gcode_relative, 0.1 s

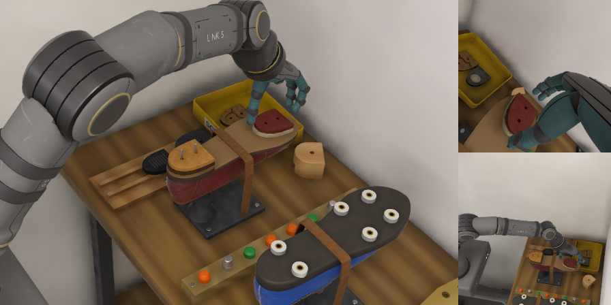R 603 87 167, -7 0 -100, 100 1 -7, 70, tips 13 -2 104, 18 81 105, 3 80 105. Base. Camera -43 -575 914, 48 56 -68, 80 -60 6

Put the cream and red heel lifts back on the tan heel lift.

G91 G1 X-0.2 Y-0.2 Z-3.5
